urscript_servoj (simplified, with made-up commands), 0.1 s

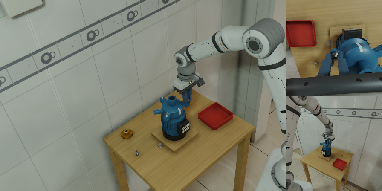R joints 15 24 104 0 51 4, 555 -132 210, 0 0 -100, 32 95 0, 14. Torso joints 475. Base. Camera 43 847 1210, 46 -60 -65, -85 -52 -11
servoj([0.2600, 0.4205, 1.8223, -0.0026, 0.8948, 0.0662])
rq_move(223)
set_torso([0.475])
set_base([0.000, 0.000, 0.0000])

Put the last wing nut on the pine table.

servoj([0.2599, 0.4143, 1.8173, -0.0026, 0.9058, 0.0662])
rq_move(255)
